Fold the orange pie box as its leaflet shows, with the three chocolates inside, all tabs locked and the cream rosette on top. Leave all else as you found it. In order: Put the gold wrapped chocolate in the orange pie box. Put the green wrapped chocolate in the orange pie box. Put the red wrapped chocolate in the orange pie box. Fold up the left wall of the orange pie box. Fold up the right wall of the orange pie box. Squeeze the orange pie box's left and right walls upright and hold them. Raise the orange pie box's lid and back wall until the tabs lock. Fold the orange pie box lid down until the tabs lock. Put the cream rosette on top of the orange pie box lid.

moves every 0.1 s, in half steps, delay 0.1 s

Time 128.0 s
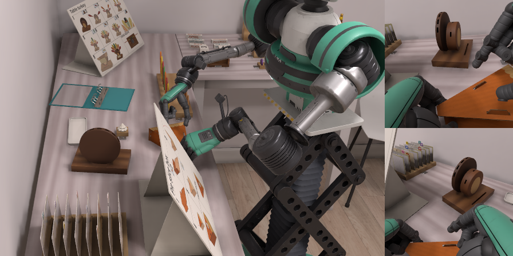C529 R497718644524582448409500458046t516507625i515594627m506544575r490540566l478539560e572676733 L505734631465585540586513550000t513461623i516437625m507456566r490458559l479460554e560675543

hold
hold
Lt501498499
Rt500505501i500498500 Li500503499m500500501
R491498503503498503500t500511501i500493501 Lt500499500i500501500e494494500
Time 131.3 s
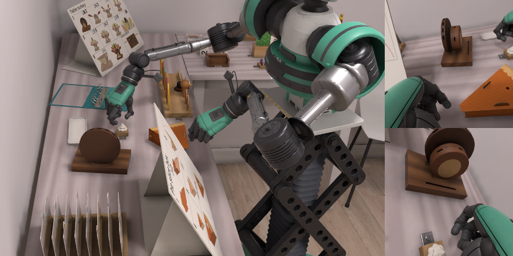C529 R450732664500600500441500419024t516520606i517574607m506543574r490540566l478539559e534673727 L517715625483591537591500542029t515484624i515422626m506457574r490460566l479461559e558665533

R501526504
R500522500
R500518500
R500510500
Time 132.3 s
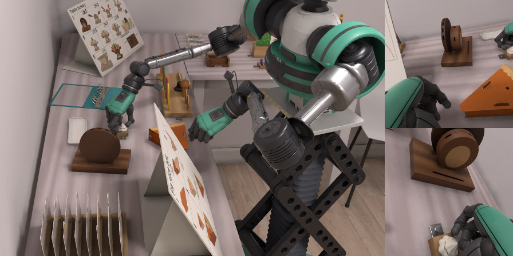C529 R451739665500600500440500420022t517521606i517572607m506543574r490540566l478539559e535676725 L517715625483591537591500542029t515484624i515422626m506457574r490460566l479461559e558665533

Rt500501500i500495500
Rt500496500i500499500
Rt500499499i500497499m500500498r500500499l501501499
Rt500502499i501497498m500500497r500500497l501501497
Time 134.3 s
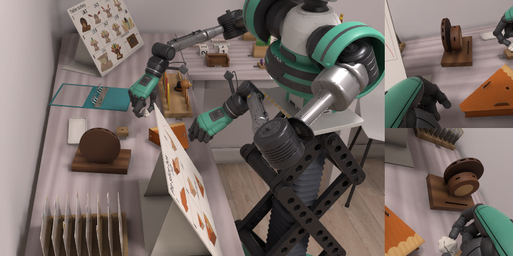C529 R473720658499600500440500420011t518528606i518564608m507544564r490542557l478542551e544663739 L517715625483591537591500542029t515484624i515422626m506457574r490460566l479461559e559665533

R588500472m500499504r500499503l501499503
R567500479i500499499
R548500483t501502499i501498499m500500502r500500502
R526500492l500500501
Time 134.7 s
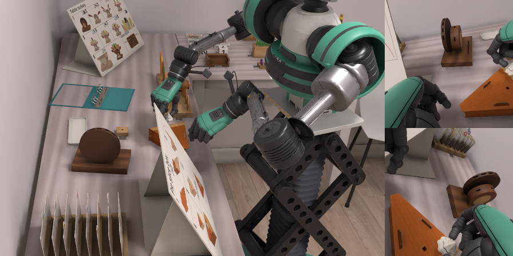C529 R490720653499600500440500420011t517527606i518564608m506543568r490541561l479540555e553664741 L517715625483591537591500542029t515484624i515422626m506457574r490460566l479461559e558665533

hold
R501500499499500499500i500497499
R500500500t500500499i500498499
Rm500500501
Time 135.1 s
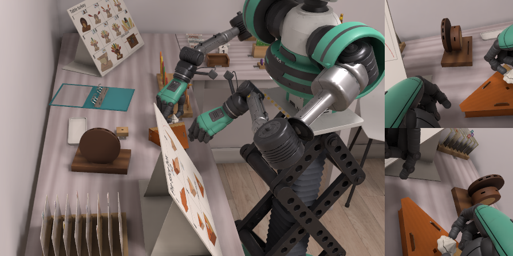C529 R493720652500600500440500420011t518528606i518565608m506544569r490541562l478540556e555665741 L517715625483591537591500542029t515484624i515422626m506457574r490460566l479461559e558665533

Rt499500500r500500501l501500501
R500506500i500497499
R497522500t500502500
R496534499m500500499r500500499l500500499
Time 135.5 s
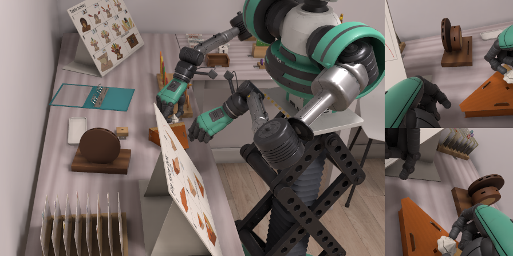C529 R493720652500600500440500420011t517527606i518564607m506544570r490541562l479540556e555665741 L517715625483591537591500542029t515484624i515422626m506457574r490460566l479461559e558665533

R496534499
R496526499t500501499
R497520500i500498499
R500518500m500500501r500500501l500500501
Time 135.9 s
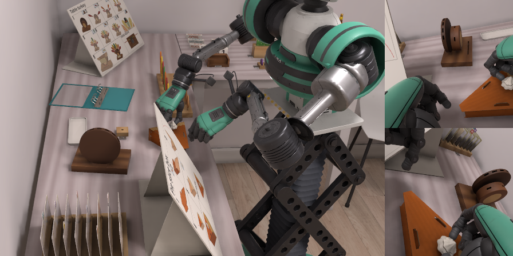C529 R493727652500600500440500420011t518528607i518564608m506544569r490541562l479540556e555667739 L517715625483591537591500542029t515484624i515422626m506457574r490460566l479461559e558665533

R500516500t499500500i500499500
R500512500m500500502
R500506500r500499501l501500501
Rm500500502r500499502
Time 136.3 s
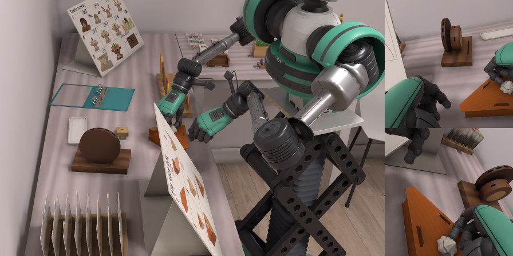C529 R493730652500600500440500420011t517528607i518564608m506543570r490541562l478540557e556668739 L517715625483591537591500542029t515484624i515422626m506457574r490460566l479461559e558665533

Rl501500501
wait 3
R500500500i500501500
Rt500499500
Rt500497500i500502500
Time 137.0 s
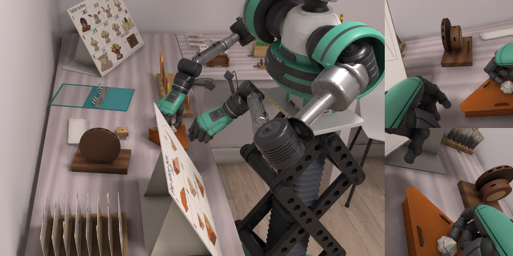C529 R493730652500600500440500420011t517528607i518564608m506543572r490540564l479540558e556668739 L517715625483591537591500542029t515484624i515422626m506457574r490460566l479461559e558665533

Rt500496500i500503500
R500498500t499495500i499506500
Rt498492501i498511500m500500501r500500501l500500501
R500496500t499494500
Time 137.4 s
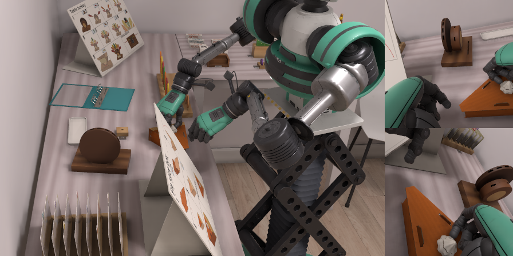C529 R493730652500600500440500420017t517524606i517568608m506543572r490540564l479540558e556668739 L517715625483591537591500542029t515484624i515422626m506457574r490460566l479461559e558665533

R500480500i499505500m500500502r500500501
R501460501r500500501l500499501
R496438513i500499500
R487422530
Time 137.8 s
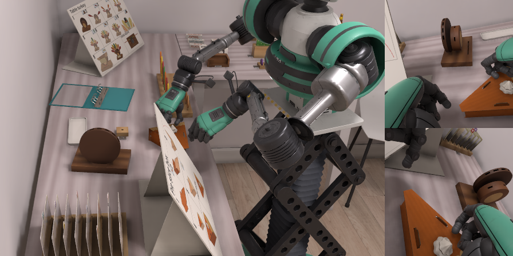C529 R492726652500600500440500420027t516518607i516576608m506543574r490540565l479539559e555667740 L517715625483591537591500542029t515484624i515422626m506457574r490460566l479461559e558665533

R478420546
R474426556
R477442551
R483458537
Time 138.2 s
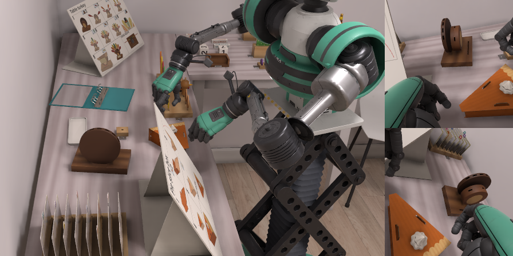C529 R489711660500600500440500420026t516518606i516575608m506543574r490540566l479539559e557659744 L517715625483591537591500542029t515484624i515422626m506457574r490460566l479461559e558665533

R490478521
hold
hold
hold
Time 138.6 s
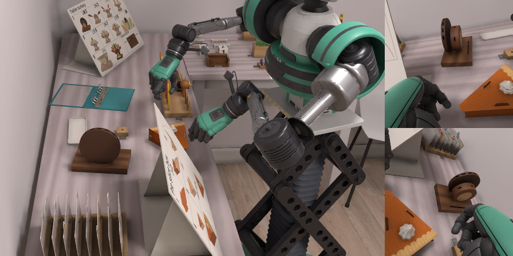C529 R486705665500600500440500420026t516518606i516575608m506543574r490540566l479539559e559658745 L517715625483591537591500542029t515484624i515422626m506457574r490460566l479461559e558665533

hold
hold
hold
hold
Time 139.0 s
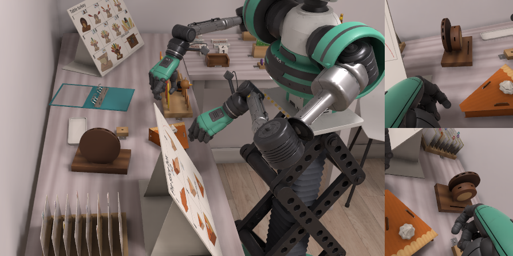C529 R486705665500600500440500420026t516518606i516575608m506543574r490540566l479539559e559658745 L517715625483591537591500542029t515484624i515422626m506457574r490460566l479461559e558665533

hold
hold
hold
hold
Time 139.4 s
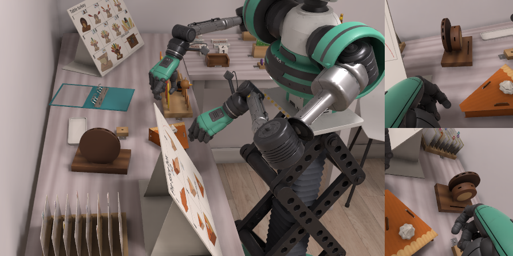C529 R486705665500600500440500420026t516518606i516575608m506543574r490540566l479539559e559658745 L517715625483591537591500542029t515484624i515422626m506457574r490460566l479461559e558665533

done
